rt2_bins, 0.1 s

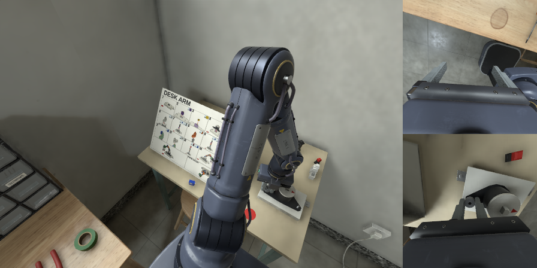R -17 -481 42, 0 0 -100, -96 -29 0, 23. L 190 470 234, 0 0 -100, 17 -99 0, 110. Base. Camera 14 -66 715, 38 -56 -74, -83 -56 0

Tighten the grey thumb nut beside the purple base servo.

0 128 128 128 128 128 85 254 128 128 128 128 128 128 0 128 128 128
